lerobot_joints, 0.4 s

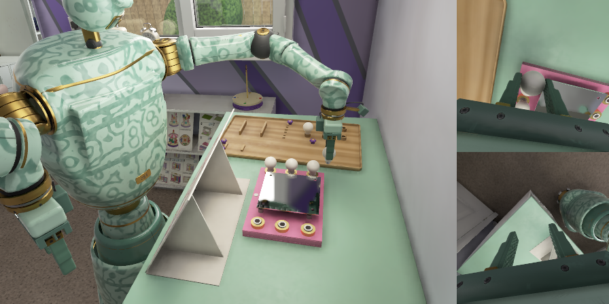R joints 141 77 -116 120 -117 121 100, 395 -373 281, 0 0 -100, -99 17 0, 53. L joints 106 45 -113 69 -104 87 19, 597 361 125, 2 -1 -100, 37 -93 2, 38. Torso joints 275. Base. Camera 855 -509 700, -50 68 -54, 83 56 -7
{"right_j1.pos": 141.0, "right_j2.pos": 77.3, "right_j3.pos": -116.4, "right_j4.pos": 119.9, "right_j5.pos": -117.0, "right_j6.pos": 120.5, "right_j7.pos": 100.2, "right_grip.pos": 48, "left_j1.pos": 105.9, "left_j2.pos": 44.6, "left_j3.pos": -112.6, "left_j4.pos": 69.1, "left_j5.pos": -104.3, "left_j6.pos": 87.0, "left_j7.pos": 18.5, "left_grip.pos": 34, "t1.pos": 274.6, "forward.pos": 0.0, "left.pos": 0.0, "turn_left.pos": 0.0}

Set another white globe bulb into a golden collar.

{"right_j1.pos": 141.0, "right_j2.pos": 77.3, "right_j3.pos": -116.4, "right_j4.pos": 119.9, "right_j5.pos": -117.0, "right_j6.pos": 120.5, "right_j7.pos": 100.2, "right_grip.pos": 48, "left_j1.pos": 104.7, "left_j2.pos": 37.7, "left_j3.pos": -108.9, "left_j4.pos": 77.0, "left_j5.pos": -108.0, "left_j6.pos": 88.5, "left_j7.pos": 60.8, "left_grip.pos": 25, "t1.pos": 274.6, "forward.pos": 0.0, "left.pos": 0.2, "turn_left.pos": 0.0}
